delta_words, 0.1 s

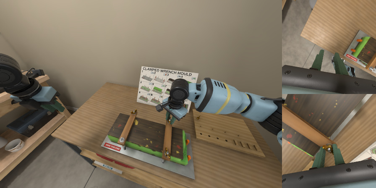R 159 439 303, 2 100 0, -57 1 82, 23. L -367 312 271, 0 98 21, 100 0 0, 30. Base. Head 0 40. Camera 581, 0 64 77, 100 0 0

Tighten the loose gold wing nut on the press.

R near 1 close 23 L right 0 B500500500
